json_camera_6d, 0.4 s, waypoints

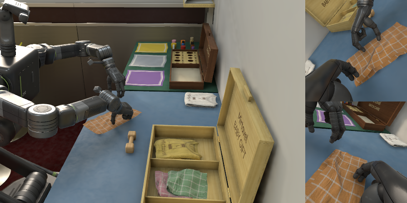R -158 84 1434, -20 70 68, 71 -38 60, 61, tips 15 9 124, 24 84 125, 6 84 125, -10 41 66, -22 39 59. L -199 -41 1568, -4 89 45, -71 -34 62, 60, tips 15 -9 124, 24 -84 126, 6 -84 126, -10 -40 66, -22 -39 60. Base. Camera 1561, -1 -88 -47
{"right": {"position": [-0.158, 0.084, 1.434], "rotation": [-0.679, -0.604, 0.417, 0.706, -0.380, 0.598], "gripper": 0.061, "thumb": [0.015, 0.009, 0.124], "index": [0.024, 0.084, 0.125], "middle": [0.006, 0.084, 0.125], "ring": [-0.010, 0.041, 0.066], "little": [-0.022, 0.039, 0.059]}, "left": {"position": [-0.199, -0.041, 1.568], "rotation": [-0.704, 0.292, -0.647, -0.708, -0.344, 0.616], "gripper": 0.060, "thumb": [0.015, -0.009, 0.124], "index": [0.024, -0.084, 0.126], "middle": [0.006, -0.084, 0.126], "ring": [-0.010, -0.040, 0.066], "little": [-0.022, -0.039, 0.060]}, "base": [0.000, 0.000, 0.000]}

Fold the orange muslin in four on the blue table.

{"right": {"position": [-0.158, 0.085, 1.434], "rotation": [-0.679, -0.604, 0.417, 0.705, -0.380, 0.598], "gripper": 0.061, "thumb": [0.015, 0.008, 0.124], "index": [0.024, 0.085, 0.125], "middle": [0.006, 0.085, 0.125], "ring": [-0.010, 0.041, 0.066], "little": [-0.021, 0.040, 0.059]}, "left": {"position": [-0.202, -0.044, 1.553], "rotation": [-0.622, 0.288, -0.728, -0.781, -0.299, 0.549], "gripper": 0.060, "thumb": [0.015, -0.009, 0.125], "index": [0.023, -0.085, 0.125], "middle": [0.006, -0.084, 0.126], "ring": [-0.010, -0.040, 0.066], "little": [-0.021, -0.039, 0.060]}, "base": [0.000, 0.000, 0.000]}
